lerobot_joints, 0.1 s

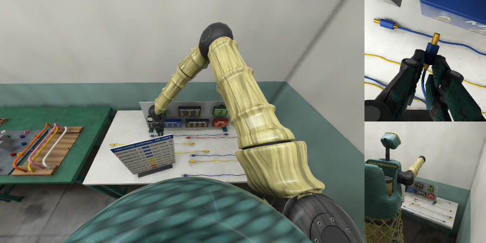R joints 111 8 32 101 105 35 -89, 704 -19 116, 6 -2 -100, -26 -96 0, 14. Torso joints 828. Base. Head -16 49. Camera 126 -23 874, 63 -18 -75, -28 -96 0
{"j1.pos": 110.9, "j2.pos": 7.9, "j3.pos": 32.1, "j4.pos": 100.9, "j5.pos": 104.8, "j6.pos": 35.1, "j7.pos": -89.2, "grip.pos": 12, "t1.pos": 828.3, "forward.pos": 0.0, "left.pos": 0.0, "turn_left.pos": 0.0, "pan.pos": -16.2, "tilt.pos": 48.9}

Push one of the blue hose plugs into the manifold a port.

{"j1.pos": 110.5, "j2.pos": 8.4, "j3.pos": 32.5, "j4.pos": 99.7, "j5.pos": 105.3, "j6.pos": 35.8, "j7.pos": -90.6, "grip.pos": 0, "t1.pos": 828.3, "forward.pos": -0.1, "left.pos": 0.0, "turn_left.pos": 0.0, "pan.pos": -16.2, "tilt.pos": 48.9}
